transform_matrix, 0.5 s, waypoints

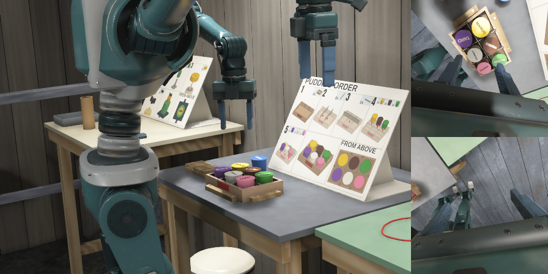R 340 -339 1174, 0 0 -100, 0 -100 0, 110. L 311 187 979, 0 0 -100, 89 -46 0, 62. Base. Camera -132 -1571 1367, 19 96 -22, 98 -21 -6
right matrix: 1.000 0.000 0.000 0.340 0.000 -1.000 0.000 -0.339 0.000 0.000 -1.000 1.174; gripper: 0.110
left matrix: 0.460 0.888 0.002 0.311 0.888 -0.460 0.001 0.187 0.002 0.001 -1.000 0.979; gripper: 0.062
base: 0.000 0.000 0.000

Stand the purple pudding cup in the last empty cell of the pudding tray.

left matrix: 0.459 0.888 0.002 0.312 0.888 -0.459 0.000 0.185 0.001 0.002 -1.000 0.981
